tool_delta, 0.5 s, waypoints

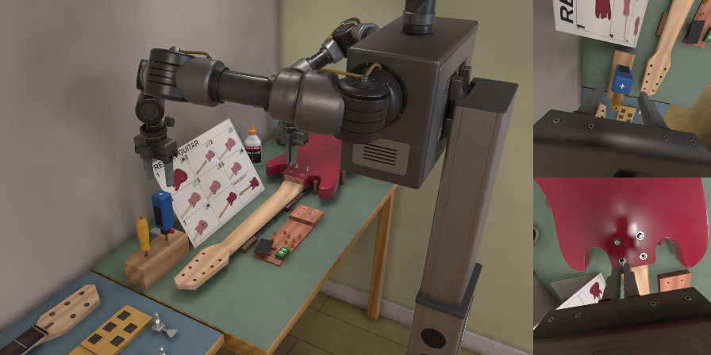R 78 828 1588, 0 100 0, 85 0 -52, 8. L -297 678 1197, 0 100 0, 85 0 -52, 60. Base. Camera 951, -1 49 87, 100 1 0

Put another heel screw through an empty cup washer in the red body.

R500500510500500500492 L500500500 B500500500
